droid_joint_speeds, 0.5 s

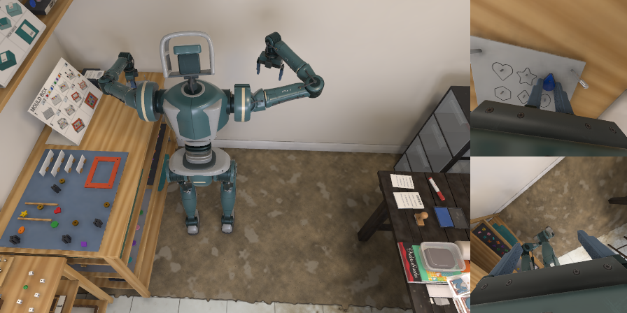R joints 147 80 -125 121 -71 103 -117, 331 -357 287, 1 1 -100, -39 -92 -1, 110. L joints 69 53 -78 59 -99 80 105, 535 459 29, 0 1 -100, 99 17 0, 23. Torso joints 389. Base. Camera -1009 -187 1402, 59 0 -81, 1 -100 0

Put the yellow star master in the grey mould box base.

[0.00, 0.00, 0.00, 0.00, 0.00, 0.00, 0.00, 0.00, 0.01, 0.01, 0.00, 0.01, 0.00, 0.01, -0.01, 0.70, 0.000, 0.000, 0.000, 0.000]
